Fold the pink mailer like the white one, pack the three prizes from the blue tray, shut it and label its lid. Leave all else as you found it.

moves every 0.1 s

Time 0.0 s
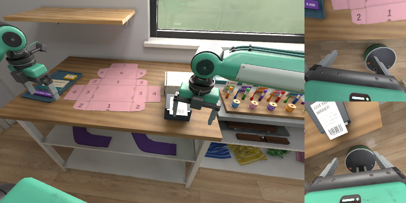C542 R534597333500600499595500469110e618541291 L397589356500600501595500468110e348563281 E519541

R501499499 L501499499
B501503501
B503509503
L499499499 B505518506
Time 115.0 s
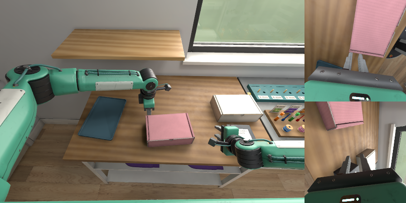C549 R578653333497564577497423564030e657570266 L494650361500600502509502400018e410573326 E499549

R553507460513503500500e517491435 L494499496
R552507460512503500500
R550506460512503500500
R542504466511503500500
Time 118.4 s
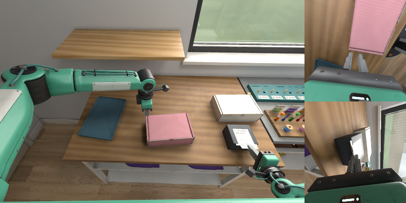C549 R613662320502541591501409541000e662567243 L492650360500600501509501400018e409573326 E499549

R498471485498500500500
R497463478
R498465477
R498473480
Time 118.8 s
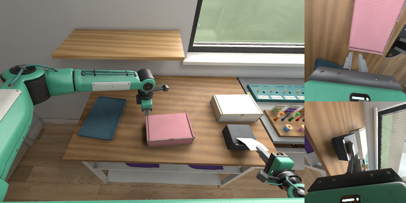C549 R613648312503543590501410543000e663557229 L492649361500600501509501400018e409573327 E499549

R499485489
R499494496
hold
hold
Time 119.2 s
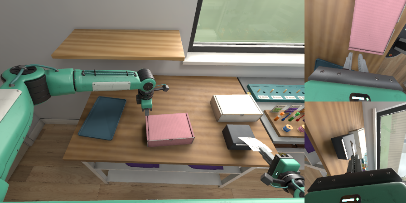C549 R612646310502543590501410543000e662553224 L492650361500600501509501400018e409573326 E499549

hold
hold
hold
R500499498
hold
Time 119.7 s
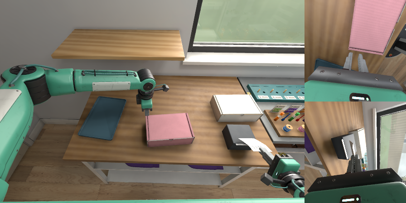C549 R612646310502543590501409543000e662553224 L492650361500600501509501400018e409573326 E499549

hold
hold
R484499504
R467500510500499500500
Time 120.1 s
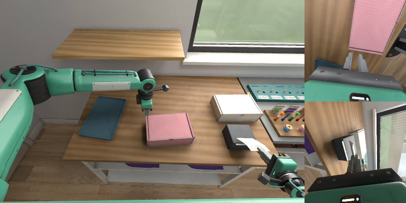C549 R608646312502542591501409542000e662555226 L492650361500600501509501400018e409573327 E499549

R452500515500498500500
R444500518501498500500
R440500518501498500500
R440500518500498500500
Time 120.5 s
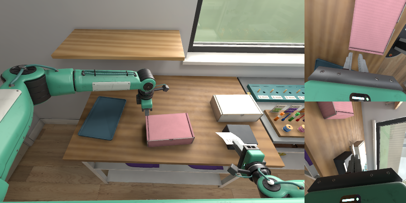C549 R585647319499542591500409542000e661570247 L492650360500600501509501400018e409573326 E499549

R441500518500498500500
R440499518500498500500
R440499518500498500500e466540560
R440500518500498500500e461537557
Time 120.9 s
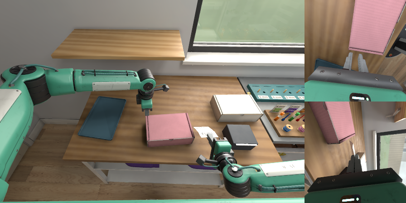C549 R559647327497542591499409542000e650588273 L492649360500600501509501400018e409573326 E499549

R440500519501497500500e456534552
R440500518e453530549
R440500518500498500500
R443501517500498500500 L501500499
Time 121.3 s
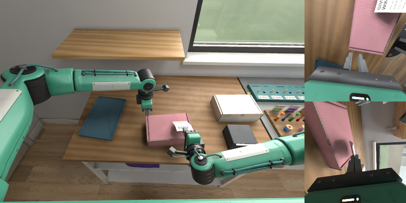C549 R534647335494542590497409542000e630602293 L493650360500600501509501400018e409573326 E499549

R455510513500498500500 L513503497
R471519508e472515514 L529507495
R487523503500499500500e484510506 L545511494
R496523500e493508500 L553513493
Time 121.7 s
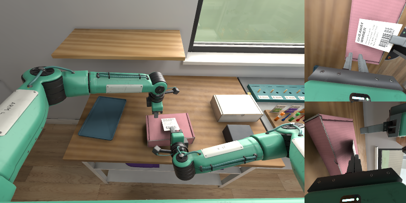C549 R523655338493542590496409542000e617609300 L507654359500600501509501400018e420575328 E499549

R500520499 L549516493
R500515499 L538519494
R499508499 L520519497
R499502499 L505517498
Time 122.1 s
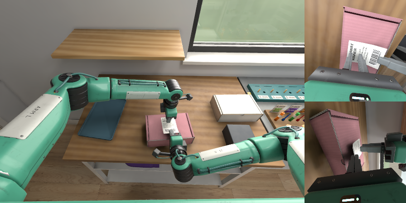C549 R523661338493542590497409542000e615612299 L520662357499600501509501400018e435582328 E499549

L499514499
L498511499
L499506499
hold
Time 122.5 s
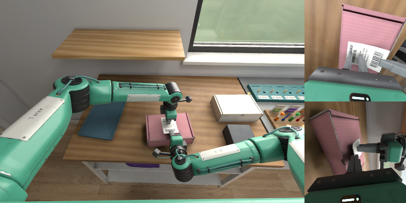C549 R523661339493542590497409542000e616612299 L520665358500600501509501400018e436584328 E499549

hold
R499498499500500500510
hold
hold
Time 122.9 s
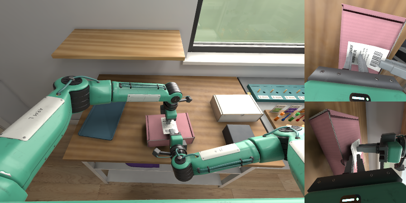C549 R523661339493543590497410542010e616612299 L520665358500600501509501400018e436584328 E499549

hold
R500499497
R500498491
R503496485500500500505
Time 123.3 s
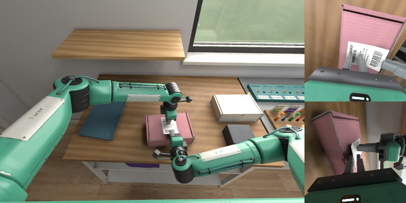C549 R523660337492542590497409542012e616612299 L520665358500600501509501400018e436584328 E499549

R516492482495500499500
R531488482490500499508e533477489 L499502499
R545487489485500499500e545460485 L499494498
R553486497481500498507e552448479 L500486495
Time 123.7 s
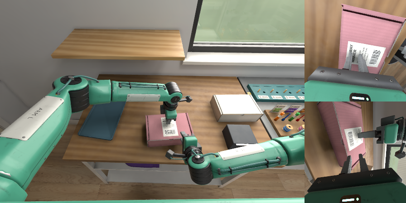C549 R538656331493558581495418557030e628603294 L520663357500600501509501400018e436584328 E499549

R554484505477500498500e549440476 L500482485
R551482510475501498506 L500486473e494492502
R548480515473501498500 L501496468e497496501
R544481517472500498504 L501506470e499504499
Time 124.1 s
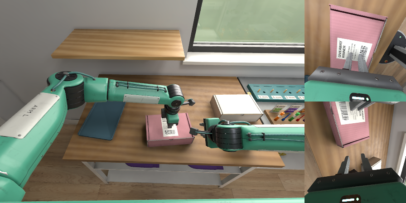C549 R560648336496584555493445583040e647578284 L521660347500600502509502400018e433580329 E499549

R537482516476500498500 L500512481
R528486511481501499500 L499513492
R515492505489501499500 L499511498
L499509499
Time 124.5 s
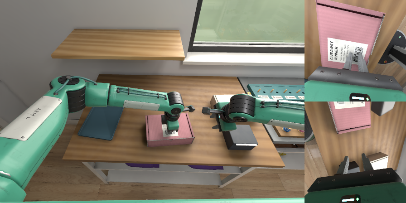C549 R570644341497594534492465594040e651567279 L521665343500600501509501400018e433584328 E499549

R499500498 L499505499
R499500499500500500500
hold
hold
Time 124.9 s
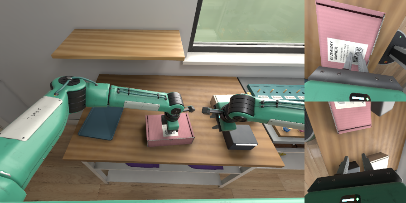C549 R570644341497594534492466594040e651567280 L521665344500600502509502400018e434584328 E499549

hold
hold
L498488499
L492473498501500500506
L473467495505500500500
